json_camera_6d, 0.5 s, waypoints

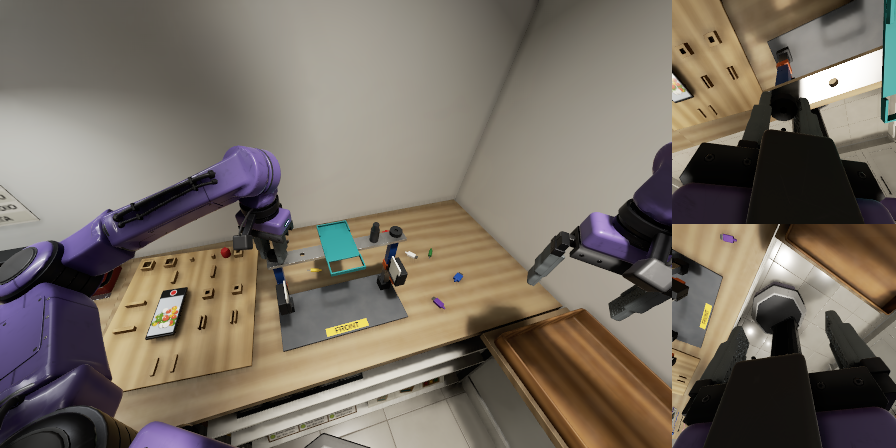R 363 101 367, 0 72 69, 84 38 -40, 94. L -139 66 542, 0 73 69, 95 21 -22, 31. Base. Camera 683, 0 -73 -69
{"right": {"position": [0.363, 0.101, 0.367], "rotation": [0.549, -0.577, 0.604, 0.836, 0.377, -0.399], "gripper": 0.094}, "left": {"position": [-0.139, 0.066, 0.542], "rotation": [0.305, -0.655, 0.691, 0.952, 0.209, -0.222], "gripper": 0.031}, "base": [0.000, 0.000, 0.000]}

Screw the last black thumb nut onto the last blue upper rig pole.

{"right": {"position": [0.362, 0.102, 0.367], "rotation": [0.539, -0.578, 0.613, 0.843, 0.373, -0.388], "gripper": 0.094}, "left": {"position": [-0.140, 0.067, 0.542], "rotation": [0.999, -0.026, 0.026, 0.037, 0.687, -0.726], "gripper": 0.000}, "base": [0.000, 0.000, 0.000]}
